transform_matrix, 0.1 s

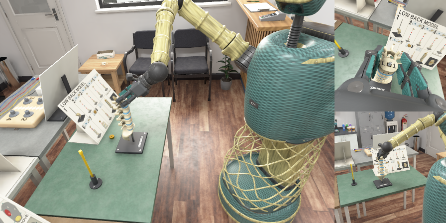R 792 -227 301, 70 -39 -60, -48 -88 0, 43. Base. Camera 885 669 860, -26 -76 -60, -92 38 -8
matrix: 0.529 -0.480 0.700 0.792 -0.286 -0.877 -0.386 -0.227 0.799 0.004 -0.601 0.301; gripper: 0.043
base: 0.000 0.000 0.000

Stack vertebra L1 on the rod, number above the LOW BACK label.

matrix: 0.530 -0.480 0.699 0.792 -0.286 -0.877 -0.386 -0.227 0.798 0.004 -0.602 0.301; gripper: 0.057
